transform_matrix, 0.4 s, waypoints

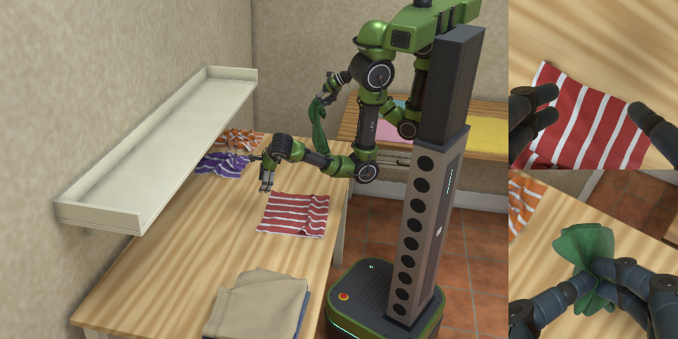R 510 -157 270, 50 -13 -85, -47 -87 -15, 0, tips 0 -7 142, 12 7 144, -12 9 145. L 375 454 171, 24 12 -96, 74 -67 11, 60, tips 0 39 146, 12 -37 147, -12 -38 147. Base. Camera -659 1669 1182, 57 -64 -51, -76 -65 -2
right matrix: 0.722 -0.472 0.505 0.510 -0.479 -0.869 -0.128 -0.157 0.499 -0.150 -0.854 0.270; gripper: 0.000; thumb: 0.000 -0.007 0.142; index: 0.012 0.007 0.144; middle: -0.012 0.009 0.145
left matrix: 0.630 0.737 0.244 0.375 0.736 -0.667 0.115 0.454 0.248 0.107 -0.963 0.171; gripper: 0.060; thumb: 0.000 0.039 0.146; index: 0.012 -0.037 0.147; middle: -0.012 -0.038 0.147
base: 0.000 0.000 0.000

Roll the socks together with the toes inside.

right matrix: 0.744 -0.455 0.490 0.521 -0.457 -0.881 -0.126 -0.123 0.489 -0.130 -0.863 0.237; thumb: 0.000 0.009 0.133; index: 0.012 -0.006 0.138; middle: -0.012 -0.007 0.138
left matrix: 0.630 0.737 0.245 0.375 0.736 -0.667 0.115 0.454 0.248 0.107 -0.963 0.171; thumb: 0.000 0.040 0.146; index: 0.012 -0.038 0.147
